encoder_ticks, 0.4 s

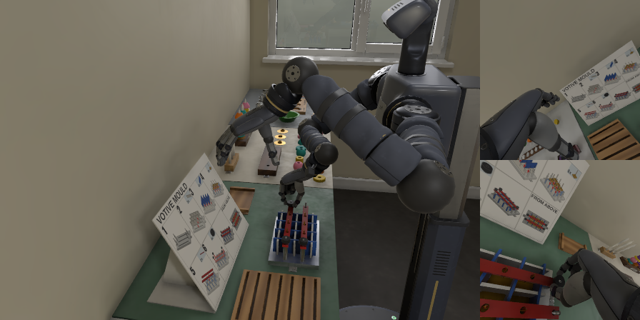R joints 51 16 -92 122 16 -115 110, 370 -7 90, 0 1 -100, 96 -29 0, 9, tips 18 31 123, 15 64 125, 7 45 63, -10 43 56, -22 42 51. L joints 91 85 -58 116 86 -88 30, 450 399 427, 0 0 -100, -100 0 0, 96, tips 15 12 123, 21 -106 124, 4 -106 125, -13 -107 122, -28 -104 102. Torso joints 754. Base. Camera 319 1250 813, 16 -90 -41, -98 -17 -1
2626,2227,1006,3431,2231,742,3298,9,18,31,123,15,64,125,7,45,63,-10,43,56,-22,42,51,3086,3017,1385,3368,3024,1050,2391,96,15,12,123,21,-106,124,4,-106,125,-13,-107,122,-28,-104,102,754,0,0,2048

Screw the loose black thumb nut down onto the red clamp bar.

2749,2189,906,3404,2387,738,3504,0,17,39,121,17,51,121,7,45,63,-10,43,56,-22,42,50,3086,3017,1386,3370,3024,1050,2393,96,15,12,123,21,-106,124,4,-106,125,-13,-107,122,-28,-104,102,754,0,0,2048
